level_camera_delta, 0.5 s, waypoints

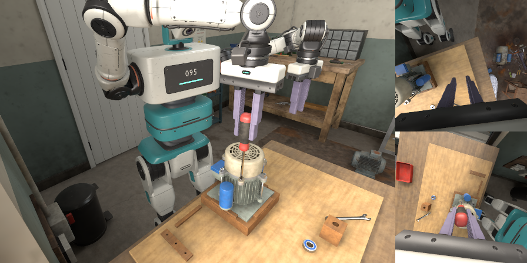R 112 269 472, 0 100 0, -79 0 62, 29. L 352 327 738, 0 100 0, 83 0 56, 30. Base. Camera 597, -1 49 87, 100 2 0

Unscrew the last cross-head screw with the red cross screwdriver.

R502502499500382499472 L500500500 B500500500
